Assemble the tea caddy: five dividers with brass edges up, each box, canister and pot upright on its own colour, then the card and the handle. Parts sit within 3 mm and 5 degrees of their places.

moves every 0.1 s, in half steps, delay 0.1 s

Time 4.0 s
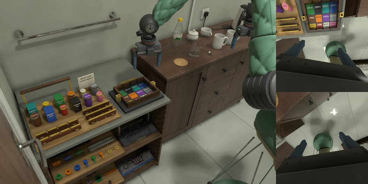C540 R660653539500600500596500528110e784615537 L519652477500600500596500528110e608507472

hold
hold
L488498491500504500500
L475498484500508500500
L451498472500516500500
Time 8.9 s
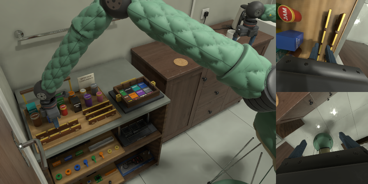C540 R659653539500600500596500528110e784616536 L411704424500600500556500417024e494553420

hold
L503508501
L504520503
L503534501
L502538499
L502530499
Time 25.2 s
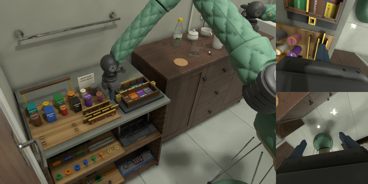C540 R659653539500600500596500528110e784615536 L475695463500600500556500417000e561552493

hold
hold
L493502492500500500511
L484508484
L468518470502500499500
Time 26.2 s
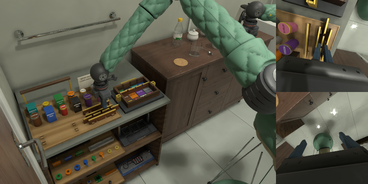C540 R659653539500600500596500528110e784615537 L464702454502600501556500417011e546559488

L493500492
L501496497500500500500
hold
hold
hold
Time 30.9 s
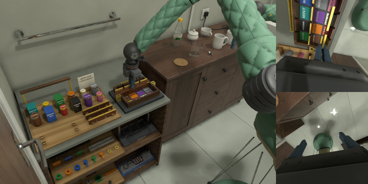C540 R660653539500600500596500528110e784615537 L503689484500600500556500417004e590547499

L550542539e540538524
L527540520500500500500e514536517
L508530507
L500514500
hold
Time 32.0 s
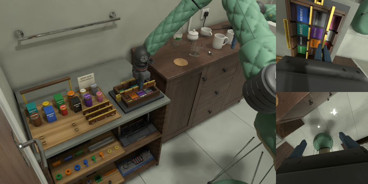C540 R660653539500600500596500528110e784615537 L512698492500600500556500417004e599552503

hold
L495498496
L495500496
hold
hold
hold
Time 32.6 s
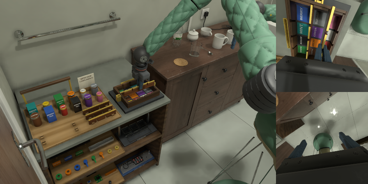C540 R660653539500600500596500528110e784615537 L512699492499600500556500417004e599552503

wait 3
L499506498
L498514501
L498518501
L499520498
L500524496
L499528498
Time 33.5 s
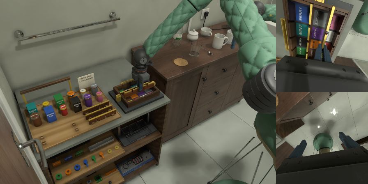C540 R660653539500600500596500528110e784615537 L512702492500600500555500417004e597555504

L499530498
L499528498
L499520498
L499512498
L499506498
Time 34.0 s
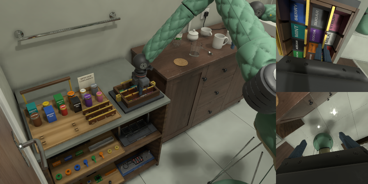C540 R660653539500600500596500528110e784615537 L512710492500600500556500417004e595560506

hold
hold
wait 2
L498500496500500500511
hold
hold
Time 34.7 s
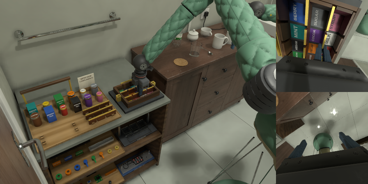C540 R660653539500600500596500528110e784615537 L512710492500600500556500417004e594561506

hold
hold
L501498497
hold
hold
hold
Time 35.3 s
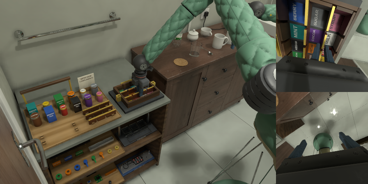C540 R660653539500600500596500528110e784615537 L512711492499600500556500417015e594561506

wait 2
L498486496
L494472494e504492498
L480450488e498478492
L462436480
L439440467
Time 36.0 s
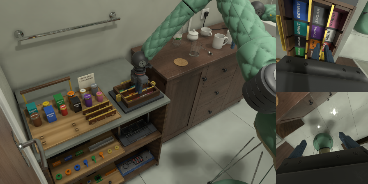C540 R660653539500600500596500528110e784615537 L509703491499600500556500417015e594557505

L420452457500500500509
L405466451
L400478450e416514484
L402490449
L401494447
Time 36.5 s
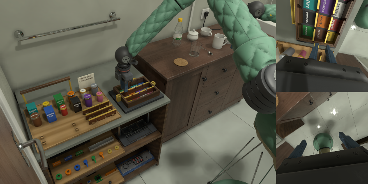C540 R659653539500600500596500528110e784615537 L484694479500600500556500417024e575553499

L403498448
L404498449
L404508449
L410518451e413546474
L430530463e427548478
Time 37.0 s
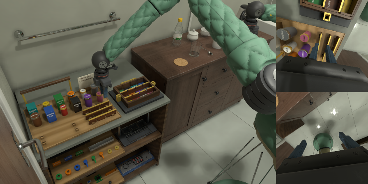C540 R659653539500600500596500528110e784615537 L461695468500600500555500417024e557559494

L452538474e448548487
L475536484e467548497
L492522493e486536503
L502508499e497526506
Le501518506
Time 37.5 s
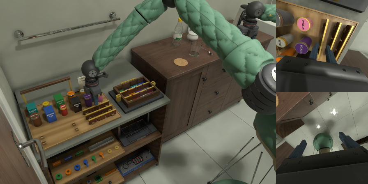C540 R659653539500600500596500528110e784615536 L452704463500600500555500417024e544566490

L502496499502500499500
hold
hold
hold
hold
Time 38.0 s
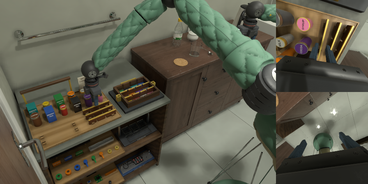C540 R659653539500600500596500528110e784616537 L452704463500600500555500417024e544566489

hold
hold
L504494500
L507494501
hold
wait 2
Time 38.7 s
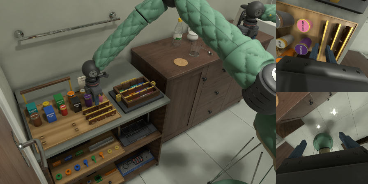C540 R659653539500600500596500528110e784616537 L453704464500600500555500417024e544566490

L502508499
L504522500
L504536500
L503540501
L504534498
L504520498501500502500
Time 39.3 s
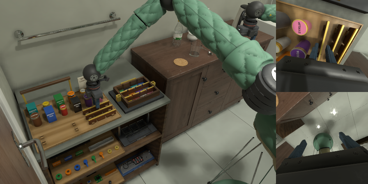C540 R659653539500600500596500528110e784616537 L453711464500600500555500417024e542571490

L502506499
hold
hold
L502496499500500500476
hold
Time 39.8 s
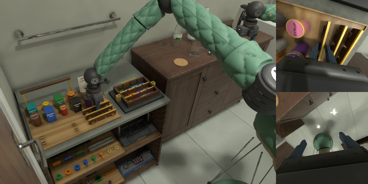C540 R659653539500600500596500528110e784616537 L453714464500600501556501417024e542573490

hold
hold
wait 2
L501484497
L504468498
L509440504500496500500
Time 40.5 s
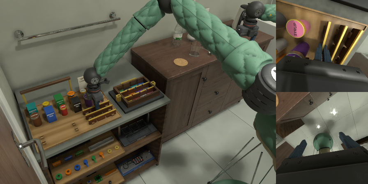C540 R659653539500600500596500528110e784616537 L453714464500600500556500417004e542572490

L519420510500488500500
L534422520500476500500
L548436531498468501500
L557458538500462500500
L557474538500460500500
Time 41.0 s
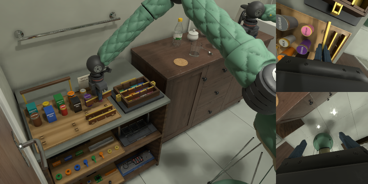C540 R659653539500600500596500528110e784616536 L459697468500600500567501426004e554563494

L555488534500462500500e560508531
L556494536500462500500e559510529
L558496535502460499500
L558498537502460499500
L557498538500462500500
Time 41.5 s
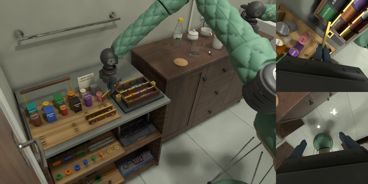C540 R659653539500600500596500528110e784615537 L475694479499600501591501458004e574561501

L557498538500462500500
L556498536500460500500
L556498536499460498500
L556498536501460497500e560514518
L554498537502462499500e558512514
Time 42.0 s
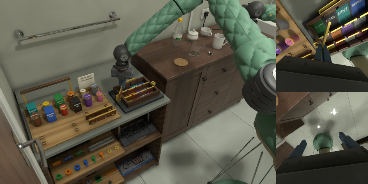C540 R660653539500600500596500528110e784615537 L490694489500600500600500492004e591563506

L553498535500462500500e558516514
L555498534500462500500
L556498536502460499500
L556498536502460499500
L554498537500460500500
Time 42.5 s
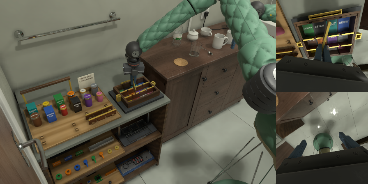C540 R660653539500600500596500528110e784615537 L504694497500600500597500524004e604564508

L553500535500462500500e558518507
L546508530500468500500e544520506
L536516524502474499500
L521522514502484499500
L509522504502492499500
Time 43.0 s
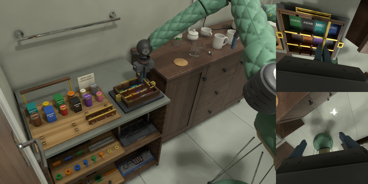C540 R660653539500600500596500528110e784616537 L517696506500600500585500553004e618566509

L502514499
L499504498500500500500
hold
hold
hold
